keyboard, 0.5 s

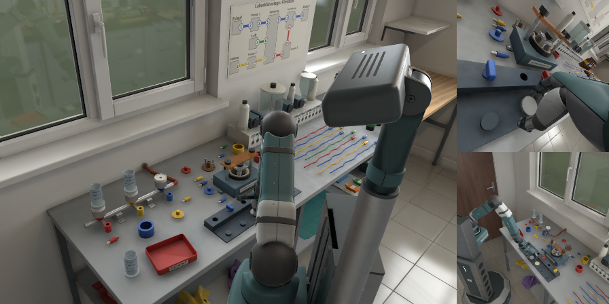R 160 998 1163, 0 100 0, 6 0 100, 56, tips 15 11 124, 21 82 126, 4 82 125. Base. Camera 1025, 3 53 85, 100 -5 0

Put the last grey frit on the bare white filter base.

> s1 x27 thumb 0 13 0 index 0 -15 0 middle 0 -15 0
